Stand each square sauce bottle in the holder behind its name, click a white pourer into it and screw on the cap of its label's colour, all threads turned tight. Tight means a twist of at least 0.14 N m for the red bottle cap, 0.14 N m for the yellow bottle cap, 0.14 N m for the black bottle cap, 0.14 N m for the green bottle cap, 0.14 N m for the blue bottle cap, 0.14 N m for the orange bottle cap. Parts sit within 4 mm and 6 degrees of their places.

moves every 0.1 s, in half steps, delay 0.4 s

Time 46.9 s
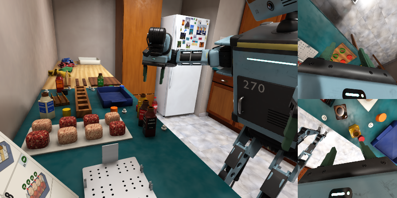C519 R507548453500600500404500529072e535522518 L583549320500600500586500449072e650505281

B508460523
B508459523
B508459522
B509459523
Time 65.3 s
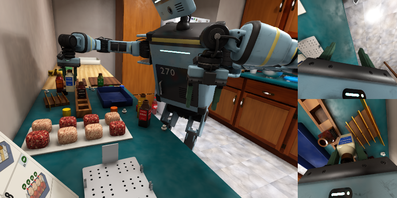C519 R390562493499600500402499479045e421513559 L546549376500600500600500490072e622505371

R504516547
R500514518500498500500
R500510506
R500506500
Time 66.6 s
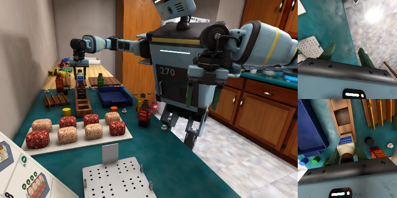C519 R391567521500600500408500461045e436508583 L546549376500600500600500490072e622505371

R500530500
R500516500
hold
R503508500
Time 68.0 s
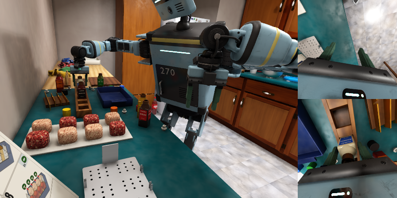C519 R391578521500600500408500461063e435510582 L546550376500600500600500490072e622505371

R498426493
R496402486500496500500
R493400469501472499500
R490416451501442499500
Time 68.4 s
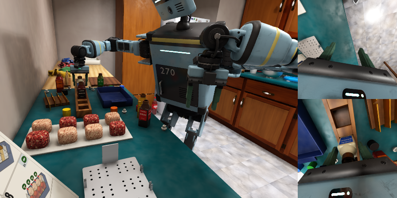C519 R391576521500600500408500461063e435510582 L546549376500600500600500490072e622505371

R487442437503420500500
R485464433503408500472
R485482427501402499500
R485494427501402499500
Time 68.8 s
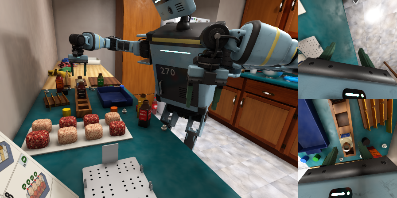C519 R391558517500600499412500453063e433509580 L546549376500600500600500490072e622505371

R485502427501400501500
R485504427500402500500e472498438
R485506427501402499500e477500436
R483504426500404500500e478502432
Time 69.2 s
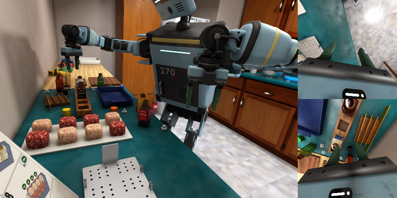C519 R388549503500600500458500409040e425510567 L546549376500600500600500490072e622505371

R486508431501420501500
R488508438501442501500
R492504458500470500500
R494502476500488500500
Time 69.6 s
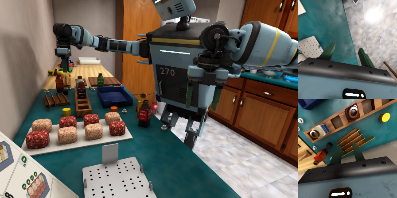C519 R384549488501600500530500405035e419511553 L546550376500600500600500490072e622506371

hold
hold
R500500500
hold
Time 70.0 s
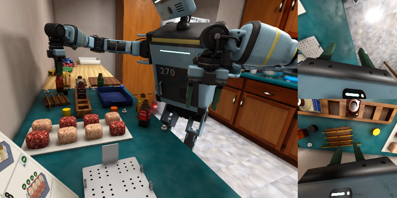C519 R381551475500600500568500427035e416511541 L546549376500600500600500490072e622506371

hold
B499497498
B497493495
B495488492
B493482489
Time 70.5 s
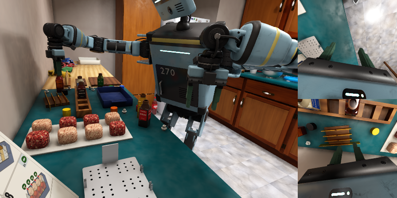C519 R381551474500600500569500428035e415512539 L546549376500600500600500490072e622506371

B491477485
B489473482
B488471480
B487468479
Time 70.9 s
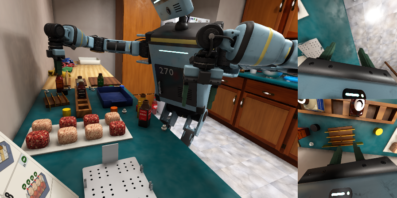C519 R379551478500600501568500427035e414512544 L543550379500600500599500489072e619506373

B486465477
R500500500 B485463476
B485463475
B485464476
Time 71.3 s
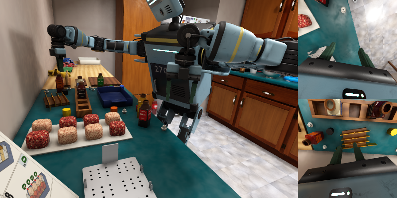C519 R371551501500600500563500423035e411512561 L528549392500600500599500483072e606506380

B485465476
B486466477
B487468478
B489471481
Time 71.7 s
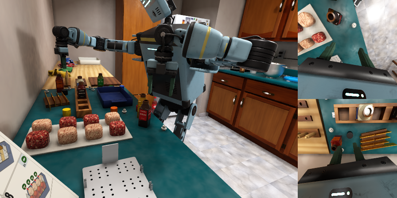C519 R363551529500600500558500418035e407512586 L512549409500600500597500476072e589506391

B490474483
B491479486
B493484489
B496489493
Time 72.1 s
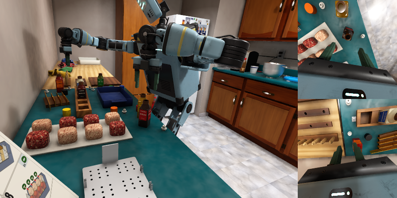C519 R358551555500600500552500415035e406511610 L498549425500600500595500470072e574506403

B498493496
hold
hold
hold
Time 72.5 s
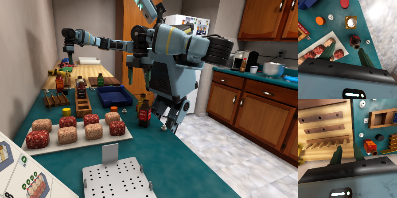C519 R356551571500600500549500413035e405512625 L491549436500600500594500466072e564506411

hold
hold
hold
R501510490 L508506494
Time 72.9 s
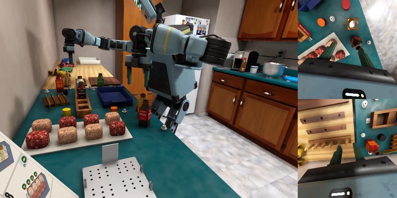C519 R355551572500600500548500412035e405512627 L490549437500600500594500466072e563506413

R503522476500498500500 L519512488
R506542454500492500500 L534522480
R506556439500488500500 L542528474
R509570430500484500500 L540528474
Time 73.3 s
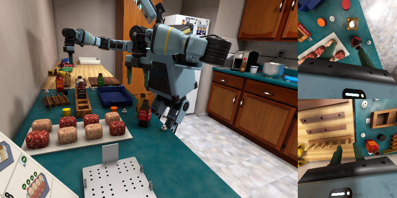C519 R355551572500600500548500412035e405512627 L490549437500600500594500466072e563506413

R507574429499484501500 L529520480
R505578440499486501500 L516510491
R504578453500490500500 L508506497
R503564473499494499500
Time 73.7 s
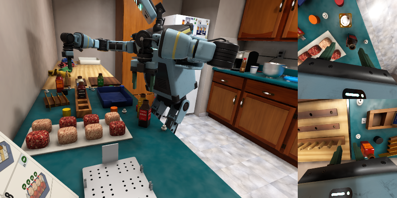C519 R356561562500600500554500416035e403514622 L498554432500600500594500466072e571508413

R502546489e500510492
R500524497
R500512500
hold
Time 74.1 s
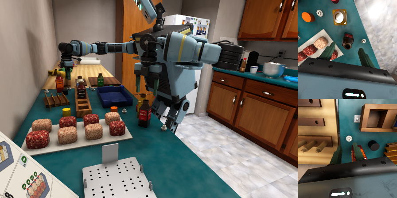C519 R358577550500600501561500421035e401521613 L501557430500600500594500466072e576509414

hold
R499500501
hold
hold
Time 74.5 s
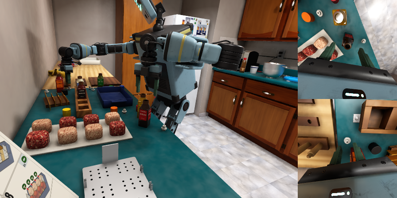C519 R358582549500600500562500421035e401523611 L501557430500600500594500466072e576509414

hold
R501516501500502500500
R501530501500504500500
R501538501500504500500
R501536499
R501528499
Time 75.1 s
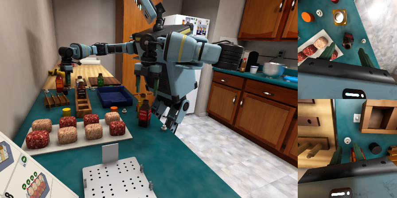C519 R358583549500600500561500421035e401523612 L501557430500600500594500466072e576509414

R500514500500500500474
R500504500500498500500
R500502500500496500500
R500500500500496500500
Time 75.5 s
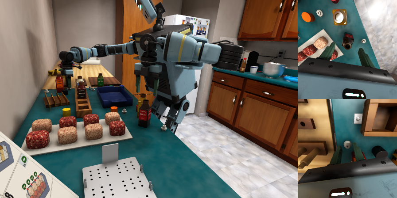C519 R358590550500600500560500420035e401526611 L501557430500600500594500466072e576509414

hold
hold
hold
hold
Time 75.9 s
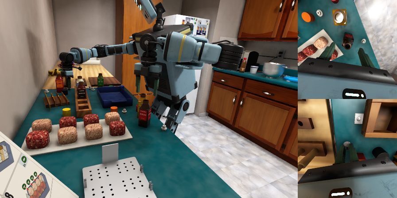C519 R358591550500600500561500421014e401526611 L501557430500600500594500466072e576509414

R500484500
R503462497
R519434485500494500500
R537416471500486500500 L501500499
R554412457500476500500
R567418449500466500500
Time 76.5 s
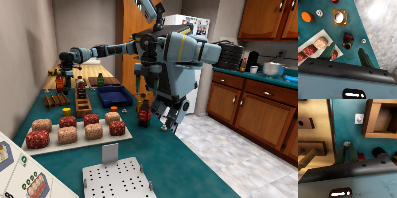C519 R358590550500600500561500421014e401526611 L501557430500600500594500466072e576509414

R573424442503462500500e493472475
R576428439501462499500e491468462
R577432440501462499500
R576436442500464500500
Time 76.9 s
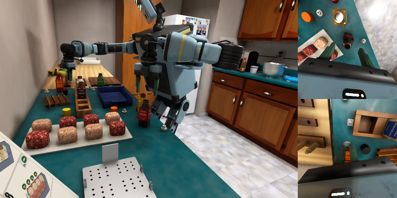C519 R365574544500600499569500428014e401521611 L501557430500600500594500466072e576509414

R562448451500474500500
R547464462500486500500
R527490479
R511508491499498499500
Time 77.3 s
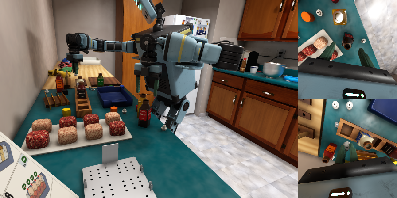C519 R381558531500600500587500451014e399515604 L501557430500600500594500466072e576509414

R501514499
R500510500
hold
L500500500
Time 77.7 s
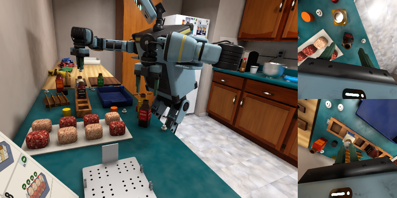C519 R392551523499600500593501462014e398512597 L501557430500600500594500466072e576509414

hold
hold
R495508490
R493516483
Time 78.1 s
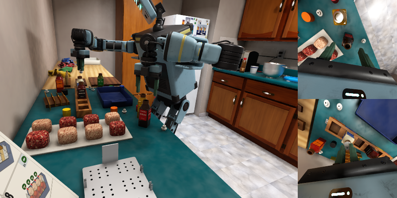C519 R392553523500600500593500463014e398513597 L501557430500600500594500466072e576509414

R495520485
R497518492
R497516497
R500514500
R500512500
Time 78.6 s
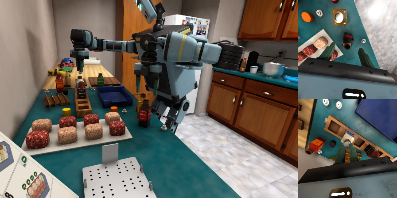C519 R391554521500600500593500463014e398514595 L501557430500600500594500466072e576509414

R500508500
hold
hold
hold
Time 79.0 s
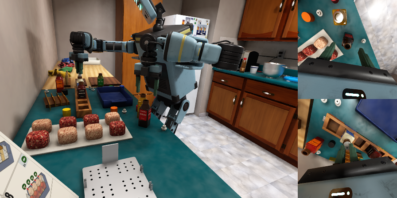C519 R391557520500600500593500463014e398516594 L501557430500600500594500466072e576509414

R500514500
R500528500
R500536500
R500544500e500512503
R500540500
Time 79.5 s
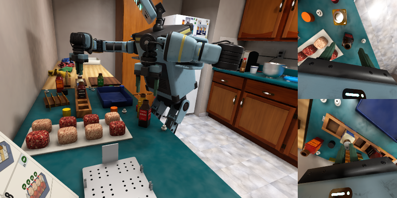C519 R391559520500600500593500463014e399516595 L501557430500600500594500466072e576509414

R500534500
hold
hold
R500518500 L495538488
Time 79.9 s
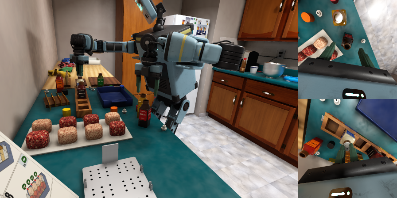C519 R391561520499600499593500462014e399517595 L501557430500600500594500466072e576509414

R500506500501500499514 L493580481500498500500
R500502500 L498602485e504526501
L500600492
R501504501 L501572499
L500538500500500500467
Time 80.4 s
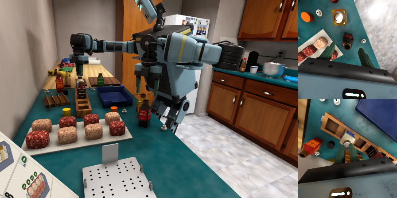C519 R391561520500600499593500462014e398517595 L501560429500600500594500466072e576511414

L499514501500502500500
L499504501500504500500
L500500500
hold
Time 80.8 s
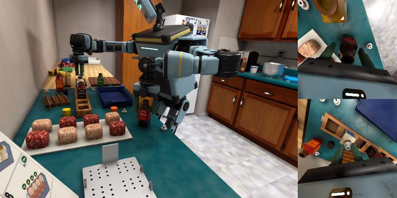C519 R391561520501600499593499462028e398517595 L501580427501600500594499466072e576516414

hold
L500500500500500500493
R500502500 L500496500500500500504
R501488501501500501500 L500482500
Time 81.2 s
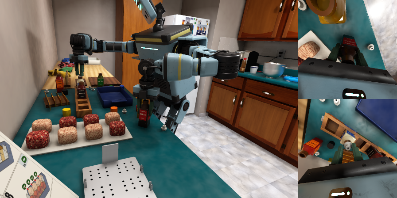C519 R391561520500600499593499462028e398517595 L501581427501600500594499465045e576517414

R502472507501504501500 L493460502
R507468525500524500500 L469434507500498500500
R513478546499548499500 L442418517500492500500
R511494548497572500500 L408430525500478500500e403474491
R509510538497588500500 L384458531500466500500e379480497
R507518528499596499500e503504530 L374482533500460500500e369490509
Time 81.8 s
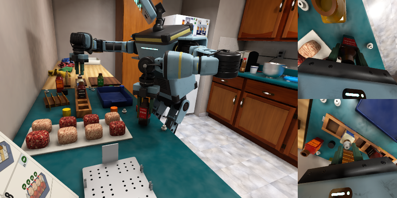C519 R391558520500600500592500461028e398515595 L500577427500600500594500465045e576516414

R509518526499598499500e503502527 L372494533500458500500e369496520
R509516526500598500500e504502528 L370496534499458501500e373496531
R509520529500598500500 L372502536499458501500e375500541
R506518527497596500500 L370502534499458501500e382500551
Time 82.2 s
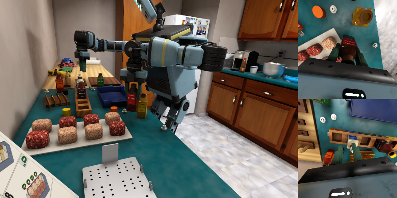C519 R394556529500600499564500423028e399515604 L482564432501600500598499479045e557511412

R507520525497596500506 L372504533501458501500e383500562
R509520526497596500500 L376502531500462503500
R509520526499598499500 L386504529499470501500
R509522526499598499500 L418512520499482501500
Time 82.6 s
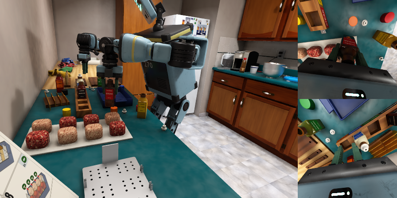C519 R395560535500600500496500400028e400516610 L455563439501600500599499510045e529510419

R508522524497596500500e507504525 L450518511
R508522524497596500500e509502526 L480516501
R508520524499596499500e508504524 L496512499
R507522522499598499500e508504521 L500504497
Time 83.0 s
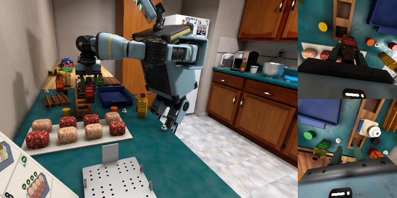C519 R397564541500600500431500427034e401518616 L428563446501600500593499537045e504511434

R507528522499596499500 L500506500
R507532525497590500500
R509540526499578501500
R508544521500548500500
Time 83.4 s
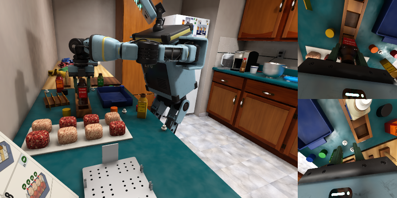C519 R399568546500600500400500490034e403519621 L422566448500600500592500540045e499512439

R503544511
R502532504
R500518500500500500500
hold
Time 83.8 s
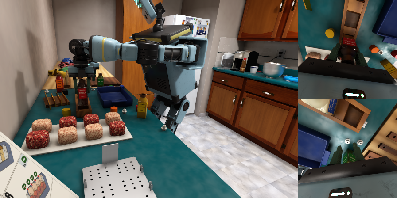C519 R400576551499600500416500553034e406521627 L422567448500600500592500540045e499513439

R500502500
hold
hold
L501508499
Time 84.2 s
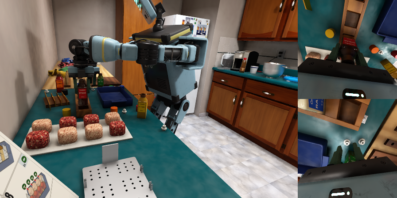C519 R401582552500600500420500560034e406524628 L422567448500600500592500539045e499513439

L501516496500498500500
L501528496
L501534499
L501540499
L500540500
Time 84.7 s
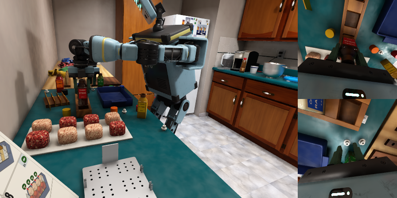C519 R401583552500600500420500560034e406524628 L422567448500600500592500539045e499513439

L500530500
L500516500
L500506500
hold
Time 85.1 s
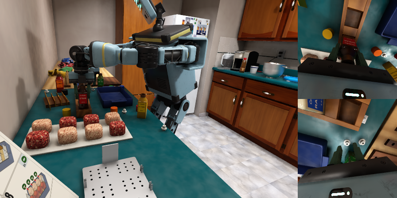C519 R401583552500600500420500560034e406524628 L422574447500600500592500540045e499517439

hold
L500500500
hold
hold
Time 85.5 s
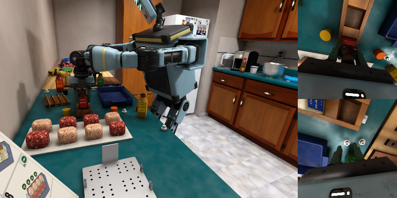C519 R401583552500600500420500560034e406524628 L422579447500600500592500540045e499519440

hold
L500498500
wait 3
R506514503500502500500 L500500500500500500518
R510528504500504500500
R507536504
R503536500
R500526500
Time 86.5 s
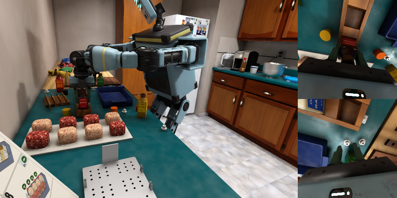C519 R401583552500600500420500560034e406524628 L422579447500600500592500540047e499519440

R500514500500500500474
R500504500500498500500
R500502500500496500500
R500500500
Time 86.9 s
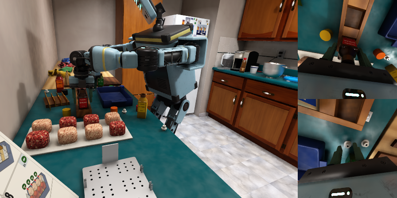C519 R402590553500600500421500561034e407526628 L422579447500600500592500540063e499519440

hold
hold
R500484500 L500486500
R500462497 L500464500
